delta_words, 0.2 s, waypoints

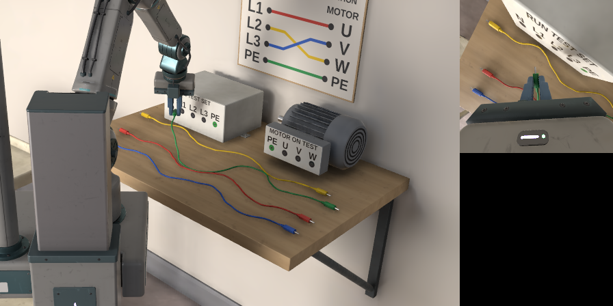R -117 772 1841, 1 96 27, 100 0 -3, 11. Base. Camera 863, 2 44 90, 100 -5 0

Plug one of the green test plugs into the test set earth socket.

R right 40 near 20 cw 17 close 11 B501500500
